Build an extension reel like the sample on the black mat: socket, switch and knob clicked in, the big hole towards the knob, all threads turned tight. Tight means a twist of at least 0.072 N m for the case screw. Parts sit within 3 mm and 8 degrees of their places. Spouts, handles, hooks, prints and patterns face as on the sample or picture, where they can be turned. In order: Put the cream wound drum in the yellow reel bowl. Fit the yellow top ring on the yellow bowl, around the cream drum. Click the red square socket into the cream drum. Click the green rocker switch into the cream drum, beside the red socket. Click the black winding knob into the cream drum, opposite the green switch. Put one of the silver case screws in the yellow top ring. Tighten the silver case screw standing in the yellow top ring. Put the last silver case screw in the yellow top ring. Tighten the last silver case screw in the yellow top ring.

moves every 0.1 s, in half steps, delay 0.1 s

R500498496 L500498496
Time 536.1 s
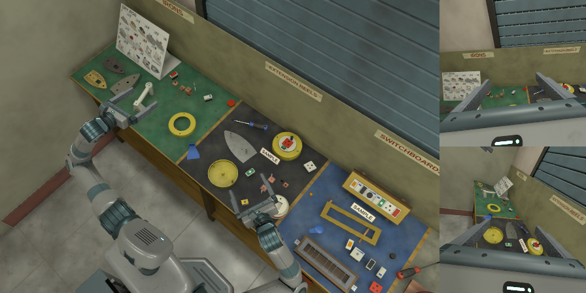C561 R505833385474533591589472536128e546887295 L404801472560526576579493439128e320856424

R499494497 L500492496
R499480497e500484500 L500480496e500482500
R499462497e498466499 L499460497e500464500
R501444496e500446500 L499442497e500446500
R500432496e504436506 L500430496e499434504
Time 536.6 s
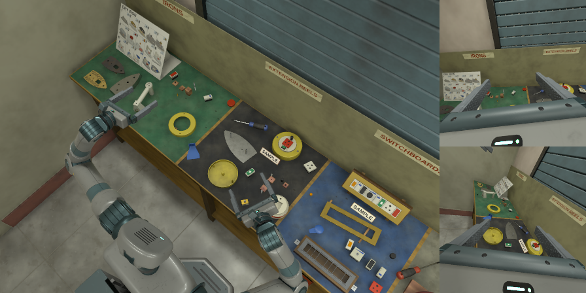C561 R505829385474533591589472536128e546882295 L404797472560526576579493439128e320851424

R500434496e504438506 L500432496e499434504
R501438498e502440505 L501438496e499438502
R501444498e500446500 L501444496e500446500
R501448498e497452497 L500450496e501452498
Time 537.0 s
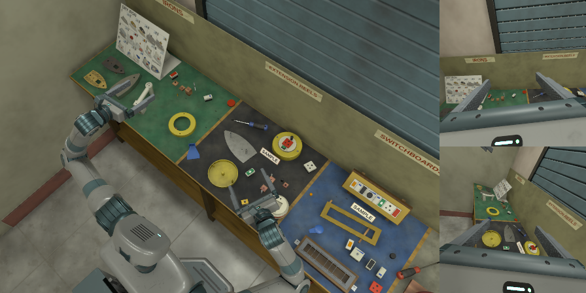C561 R505818385474533591589472536128e547872296 L404786472560526576579493439128e320841425

R500460496e493464491 L500460496e502466494
hold
R500492496
hold
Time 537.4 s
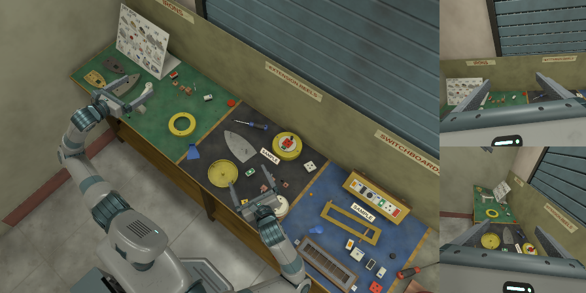C561 R505813384474533591589472536128e546867295 L403781472560526575579493439128e320836424

hold
hold
hold
R504508495
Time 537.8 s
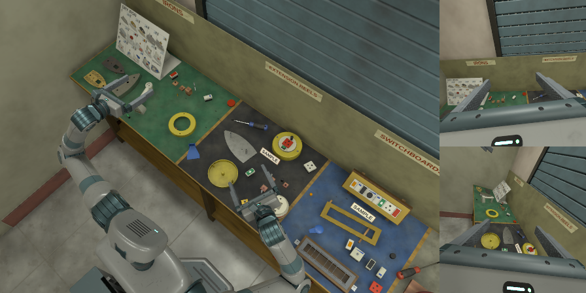C561 R505813385474533591589472536128e546867295 L404781472560526576579493439128e320836424

R510522497497498501500
R522550500493498502500
R532574502488496504486
R542600502483496504500
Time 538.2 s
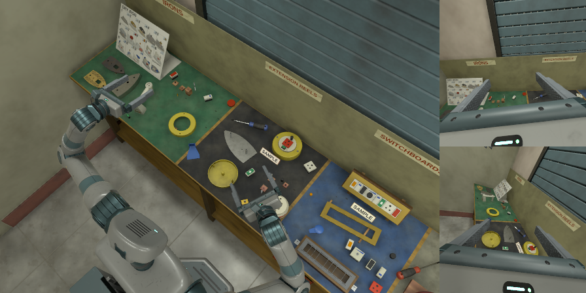C561 R509822385472536589589475538114e545871290 L404781472560526575579493439128e320836424

R551618503479496505500
R555626502479496505500e481538434
R555630502479494505500e480534441
R555632502480494503500e481528450
